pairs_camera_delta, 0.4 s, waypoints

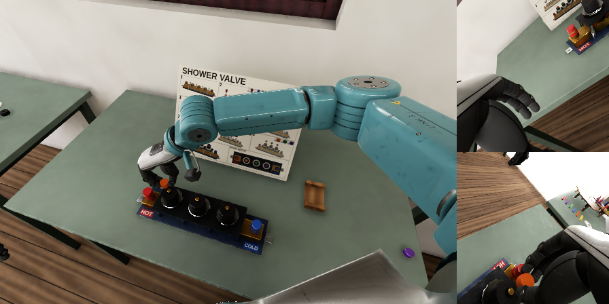R -158 73 536, 0 65 76, -99 -8 7, 14, tips 15 32 124, 24 61 125, 7 61 126. L -466 234 413, 0 64 77, -13 76 -64, 56, tips 15 -11 124, 24 -82 126, 6 -83 125. Base. Head -19 50. Camera 621, 0 -64 -77

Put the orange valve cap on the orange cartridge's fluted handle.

R: position x=+2 y=+8 z=+11 grip=-14 thumb thumb_x=+1 thumb_y=+13 thumb_z=-4 index index_x=-1 index_y=-7 index_z=-2 middle middle_x=+0 middle_y=-5 middle_z=-2 | L: position x=+0 y=+0 z=+0 grip=-1 thumb thumb_x=+1 thumb_y=+1 thumb_z=+0 index index_x=+0 index_y=+0 index_z=+0 middle middle_x=+0 middle_y=+0 middle_z=+0 | base forward=+0 left=+0 turn_left=+0.0
